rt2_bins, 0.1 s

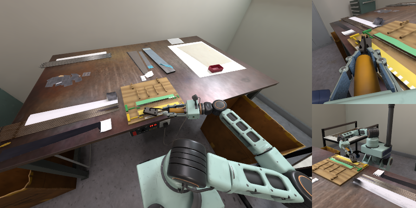R 325 -60 863, 41 88 -26, 91 -40 9, 30. Base. Head -18 50. Camera -7 111 1368, 61 -20 -77, -31 -95 0

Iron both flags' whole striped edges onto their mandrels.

0 128 128 128 128 128 128 255 128 128 128 128 128
